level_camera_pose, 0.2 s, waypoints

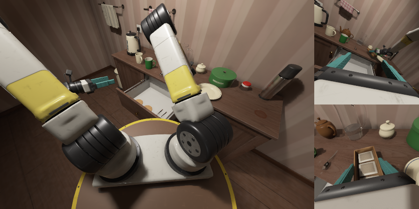R 237 532 797, 17 61 77, 98 0 -22, 85. L -290 390 547, 78 14 61, 62 -31 -72, 110. Camera 1400, 0 75 67, 100 0 0
R559633449517561577598500478085 L427598387578514561562469428110

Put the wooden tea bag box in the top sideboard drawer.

R546633448505561579600500493073
